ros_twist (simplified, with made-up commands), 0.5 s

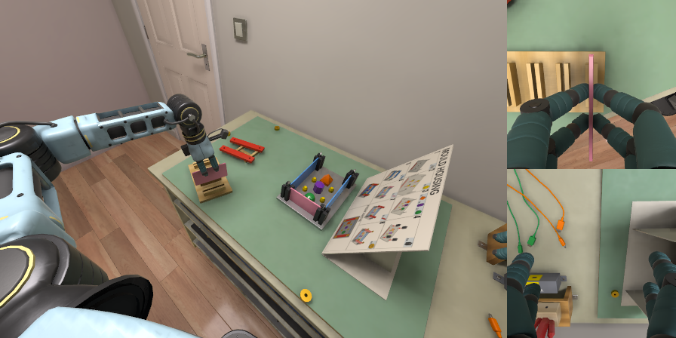R 431 -339 274, 0 0 -100, 24 97 0, 112, tips 19 -66 131, 19 66 131, -19 66 131, -19 -66 131. L 475 372 137, 11 -8 -99, -63 -77 -1, 0, tips 19 6 130, 19 -7 131, -19 -7 130, -19 7 130. Base. Head 27 45. Camera 126 37 603, 63 32 -71, 45 -89 0

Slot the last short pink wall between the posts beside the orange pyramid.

right_twist: {linear: {x: 0.000, y: 0.000, z: 0.000}, angular: {x: 0.00, y: 0.00, z: 0.00}}
right_gripper: {position: 0.112}
right_thumb: {thumb_x: 0.000, thumb_y: 0.000, thumb_z: 0.000}
right_index: {index_x: 0.000, index_y: 0.000, index_z: 0.000}
right_middle: {middle_x: 0.000, middle_y: 0.000, middle_z: 0.000}
right_ring: {ring_x: 0.000, ring_y: 0.000, ring_z: 0.000}
left_twist: {linear: {x: 0.000, y: -0.001, z: 0.087}, angular: {x: 0.00, y: 0.00, z: 0.00}}
left_gripper: {position: 0.000}
left_thumb: {thumb_x: 0.000, thumb_y: 0.000, thumb_z: 0.000}
left_index: {index_x: 0.000, index_y: 0.000, index_z: 0.000}
left_middle: {middle_x: 0.000, middle_y: 0.000, middle_z: 0.000}
left_ring: {ring_x: 0.000, ring_y: 0.000, ring_z: 0.000}
cmd_vel: {linear: {x: 0.000, y: 0.000}, angular: {z: 0.000}}
head: {pan: 0.00, tilt: 0.00}
